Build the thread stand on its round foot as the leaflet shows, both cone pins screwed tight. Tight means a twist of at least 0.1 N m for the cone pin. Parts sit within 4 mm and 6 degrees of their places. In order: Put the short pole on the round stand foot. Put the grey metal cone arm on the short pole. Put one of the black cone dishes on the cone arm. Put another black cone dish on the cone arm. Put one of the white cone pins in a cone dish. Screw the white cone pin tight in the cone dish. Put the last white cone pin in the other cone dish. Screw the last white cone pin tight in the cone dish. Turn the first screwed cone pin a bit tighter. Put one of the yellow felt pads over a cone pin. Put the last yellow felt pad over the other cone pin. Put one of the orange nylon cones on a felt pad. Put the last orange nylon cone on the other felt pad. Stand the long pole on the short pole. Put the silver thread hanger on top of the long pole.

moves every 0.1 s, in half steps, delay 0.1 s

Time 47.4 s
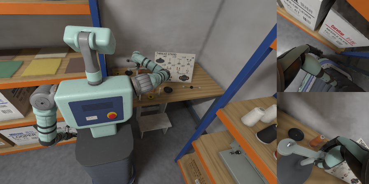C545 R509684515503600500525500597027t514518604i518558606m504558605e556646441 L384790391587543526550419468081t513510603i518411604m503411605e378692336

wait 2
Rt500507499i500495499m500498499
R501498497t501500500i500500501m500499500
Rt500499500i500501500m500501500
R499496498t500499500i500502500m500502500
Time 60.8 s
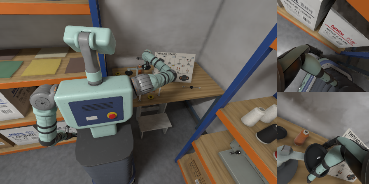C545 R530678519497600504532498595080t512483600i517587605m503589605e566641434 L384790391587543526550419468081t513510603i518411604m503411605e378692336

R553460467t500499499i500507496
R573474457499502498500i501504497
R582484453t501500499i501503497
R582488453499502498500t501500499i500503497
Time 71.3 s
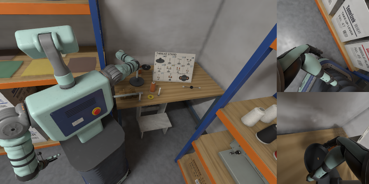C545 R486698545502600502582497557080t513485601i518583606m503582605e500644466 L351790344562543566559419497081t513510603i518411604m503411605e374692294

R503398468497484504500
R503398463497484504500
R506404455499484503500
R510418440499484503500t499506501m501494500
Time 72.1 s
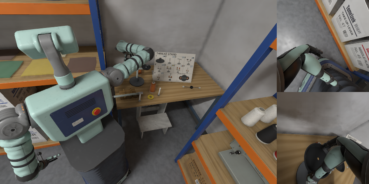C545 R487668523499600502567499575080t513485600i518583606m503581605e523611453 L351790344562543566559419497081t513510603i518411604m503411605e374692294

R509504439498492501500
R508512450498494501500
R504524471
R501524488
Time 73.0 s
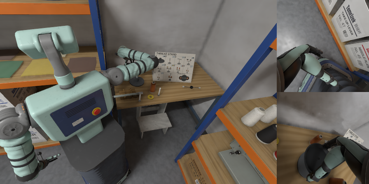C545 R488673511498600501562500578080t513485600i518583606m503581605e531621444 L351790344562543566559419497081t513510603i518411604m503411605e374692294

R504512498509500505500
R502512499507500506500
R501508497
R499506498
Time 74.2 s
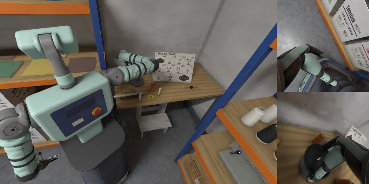C545 R489681511497600506562498578080t513483600i517582606m503581605e532626442 L351790344562543566559419497081t513510603i518411604m503411605e374692294

hold
Rt500503501i500498500m501497500
Rt500499500i500501500m500499500
R499494498m500501500
Rt500499499i500502499m500502500
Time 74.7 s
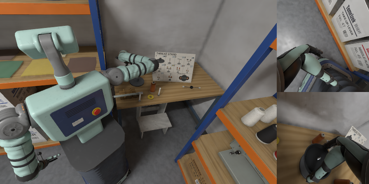C545 R489681511497600506562497578080t513482599i517582606m503581605e532626443 L351790344562543566559419497081t513510603i518411604m503411605e374692294

R499494498t500499499i500503499m500503500
R501490497t501498499i500504499m500503500
R501470497t500493495i500513494m500511498
R507450497502498499500t499498499i501504498m500497500
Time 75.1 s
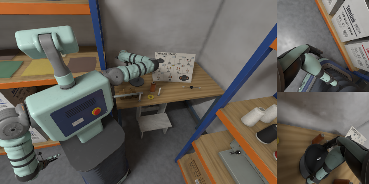C545 R489680511497600506562497578080t513480598i517584606m503584605e532626442 L351790344562543566559419497081t513510603i518411604m503411605e374692294

R538454491501488497500t499511505i501492500m500488500
R570470485499476498500t499510505i501487501
R591484482499470498500t500505502i500489500m500488500
R597494481501466497500t500503501i500490499m500488500
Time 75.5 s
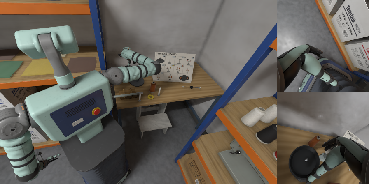C545 R497671510497600505555497584080t513484601i518580606m503577605e538629433 L351790344562543566559419497081t513510603i518411604m503411605e374692294

R595498478501464497500t500507503i500488500m500488500
R590496471500466496500t500510503i500488500m500490500
R583496461500466496500t500511502i500495500m500495500
R578498449499464498500t500509501i500495500m500497500
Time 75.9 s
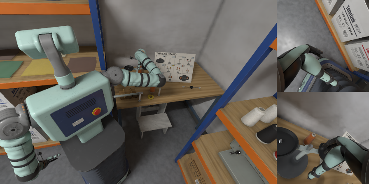C545 R518671505497600504531497595061t513491604i518566605m503563605e543639414 L351790344562543566559419497081t513510603i518411604m503411605e374692294

R564498435499464498500t500510500i500496500e502520420
R551498421498464496500t500513500e491540418
R530506413498464496500t500512500e484540419
R511516411499464498500t500512500e482530418
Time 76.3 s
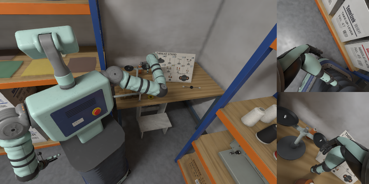C545 R532671490497600503504497600043t513504604i518561605m503560605e543645395 L351790344562543566559419497081t513510603i518411604m503411605e374692294

R493526413498464496500t500502500i500499500m500499500
R476534416496464497500t500504500i500496500m500498500e469536433
R466540421497464499500t500504500i500501500m500501500e459548444
R457544427497464499500t500506500i500501500m500501500e459540444
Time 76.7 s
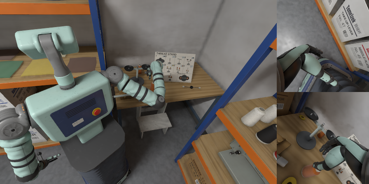C545 R532677471499600503477497597033t513513605i518559605m503559605e537652378 L351790344562543566559419497081t513510603i518411604m503411605e374692294

R453546432496464497500i500499500m500499500e463526449
R452546434495464498500t500502500i500501500m501500500e463522453
R457542441496468500500i500501500m500501500
R465534452497472499500m500501500
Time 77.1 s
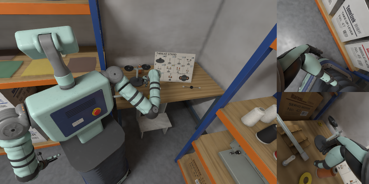C545 R523687455500600502452498588028t513518605i518559605m503559605e527660366 L351790344562543566559419497081t513510603i518411604m503411605e374692294

R472526463497478499500
R476518472497484499500
R486510484498490501500
hold
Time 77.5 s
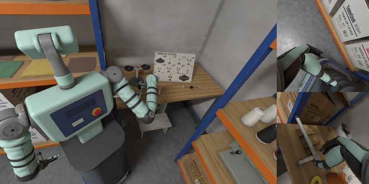C545 R516693446501600501438500579029t513518605i518560605m503560605e522662359 L351790344562543566559419497081t513510603i518411604m503411605e374692294

R498498501498500501500
hold
hold
hold
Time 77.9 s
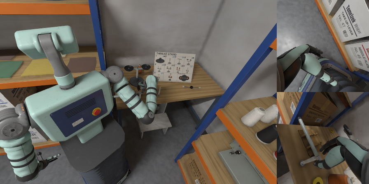C545 R516694446500600500437500578029t513518605i518560605m503560605e522662359 L351790344562543566559419497081t513510603i518411604m503411605e374692294

hold
R499500503
R497500504
hold
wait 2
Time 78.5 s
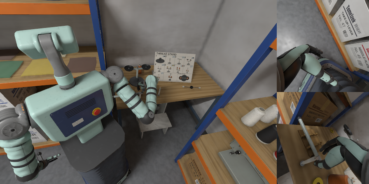C545 R516694446500600500437500578029t513518605i518560605m503560605e522662359 L351790344562543566559419497081t513510603i518411604m503411605e374692294

Rt500499500i500501500
Rt500493501i500509502m500505501
Rt500486502i501517502m501514502
Rt500477500i502524499m501519502
Rt501481499m502522500
Rt500485497i501510498
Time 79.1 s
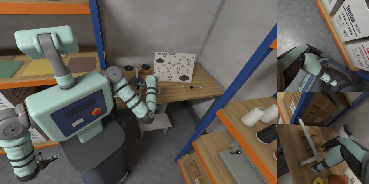C545 R516694446500600500437500578066t513500606i519581606m504576607e522662359 L351790344562543566559419497081t513510603i518411604m503411605e374692294

Ri501505499m501510498
Ri500503499
hold
Rt500507501i500495500m500495499
R500500500t500511502i500489501m500489500
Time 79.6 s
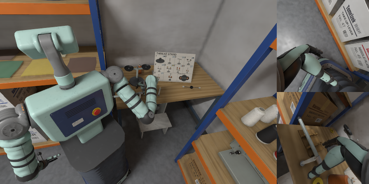C545 R516694446500600500437500578080t513490603i520588605m506590606e522662359 L351790344562543566559419497081t513510603i518411604m503411605e374692294

Rt500513501i500489500m500488500
R498500501t500512500m500488500
R499502503t500509500i500493499m500488500
Rt500510500i500489500m500488500
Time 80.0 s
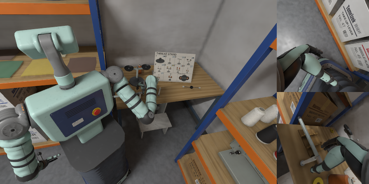C545 R516694446500600500437500578060t513504605i520575606m505576605e522662359 L351790344562543566559419497081t513510603i518411604m503411605e374692294

R500500500t500511500i500488500m500488500
R500502500t500510500i500490500m500495500
R498502501t500503500m500495500
R498500501t500503500
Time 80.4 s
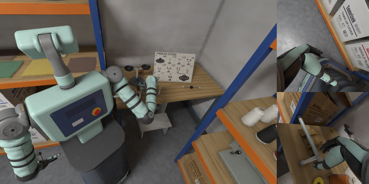C545 R516695446500600500437500578035t513516605i520563605m505563605e521663360 L351790344562543566559419497081t513510603i518411604m503411605e374692294

R498500501t500503499i500498499m500497499
Rt500502500i501500500m500499500
R500500500
R500502500i500501500
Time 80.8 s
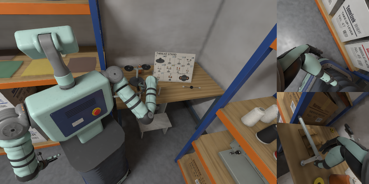C545 R516696446500600500437500578028t513519605i520560605m505560605e521663360 L351790344562543566559419497081t513510603i518411604m503411605e374692294

hold
R498500501
R498502501
R500502500
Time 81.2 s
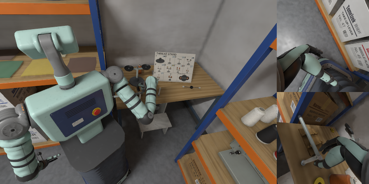C545 R516697446500600500437500578029t513519605i520560605m505560605e521663360 L351790344562543566559419497081t513510603i518411604m503411605e374692294

R500506500
R500516500e489514505
R498524501e485520505
R498526501e485518505
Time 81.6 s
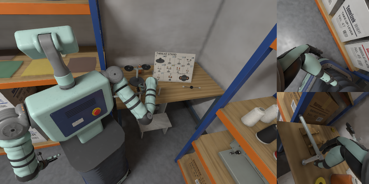C545 R516699446500600500437500578029t513519605i520560605m505560605e519665360 L351790344562543566559419497081t513510603i518411604m503411605e374692294

R498522501e488512503
R498516501e490510502
R500508500e495506503
Re499502503
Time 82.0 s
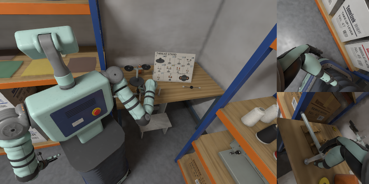C545 R516704446500600500437499578029t513519605i520560605m505560605e516668360 L351790344562543566559419497081t513510603i518411604m503411605e374692294

hold
R498498501
Rt500507500i500496501m500495500
hold
Rt500507500i500495500m500495500
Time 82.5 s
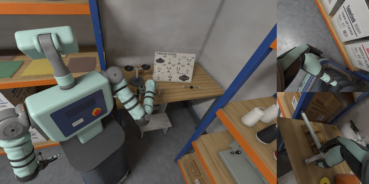C545 R516705446500600500437500578024t513522605i520559606m505558605e516669360 L351790344562543566559419497081t513510603i518411604m503411605e374692294

Rt500506500i500493500m500495500
Rt500506500i500493500m500495500
Rt500506500i500494500m500495500
Rt500506500i500493500m500494500
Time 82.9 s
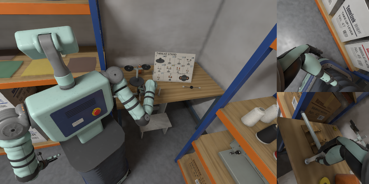C545 R516705446500600500437500578010t513529605i520551606m505551606e516669360 L351790344562543566559419497081t513510603i518411604m503411605e374692294

Rt500501499m500496499
Rt500506498i499497499m500498499
Rt501509497i499498498m500499498
hold
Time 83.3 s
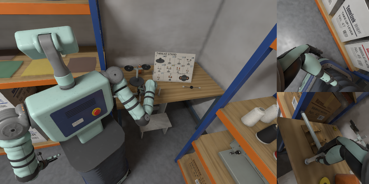C545 R516705446500600500437500578007t513529605i520548606m506549606e516669360 L351790344562543566559419497081t513510603i518411604m503411605e374692294

Rm500498499
Rt500506498i499496499
R500488500
R500470500
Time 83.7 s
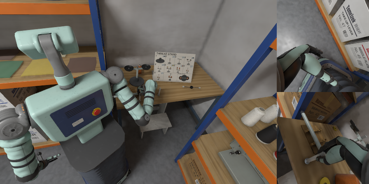C545 R516705446500600500437500578006t513531605i520550606m506551605e516669360 L351790344562543566559419497081t513510603i518411604m503411605e374692294

R498458501
R498456501
R498460501e518480501
R499466503e515484504
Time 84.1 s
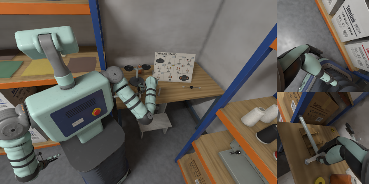C545 R516696446500600500437500578006t513531605i520549606m506550605e520664359 L351790344562543566559419497081t513510603i518411604m503411605e374692294

R498476501498500501500e512488503
R498488501e507494501
hold
hold
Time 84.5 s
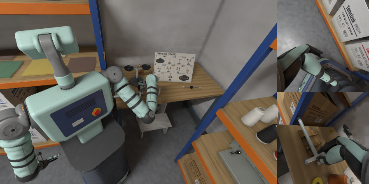C545 R516693446500600500437500578006t513531605i520549606m506550605e523661360 L351790344562543566559419497081t513510603i518411604m503411605e374692293

B499500499
B491500491
B477501475
B463502460
B453503449
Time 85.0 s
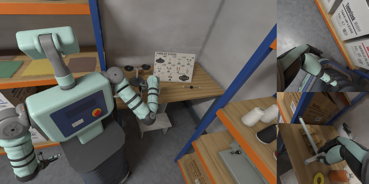C545 R521693441500600499440501580006t513531605i520549606m506550605e526661353 L353791344565543563558419496081t513510603i518411604m503411605e375692292

B448504443
Rt502506498 B450504445
B457503453
B469501466
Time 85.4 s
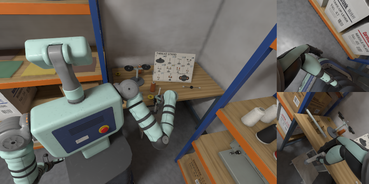C545 R549693406499600500454500589006t513531605i520549606m506550605e538661320 L367790338574543552558420485081t513510603i518411604m503411605e379692285

B484500482
B500498489
B516491481
Rt500505499i500497499 B529483466
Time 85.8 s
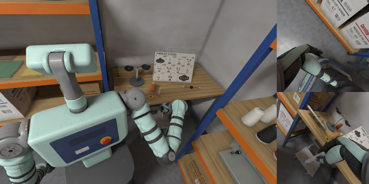C545 R558692391500600500460500592006t514531605i520549606m506550605e541661308 L372790337577543547556419481081t513510603i518411604m503411605e380692283

B539477453
B544473445
Ri499497499 B545472444
B541476450
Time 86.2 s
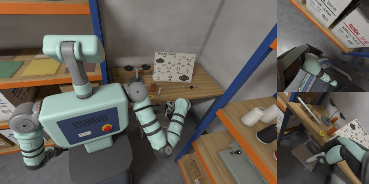C545 R567693396500600500473500596006t513530605i521549606m506550605e540661314 L376790367583543536553419474081t513510603i518411604m503411605e377692311

B532481460
B519488476
hold
hold
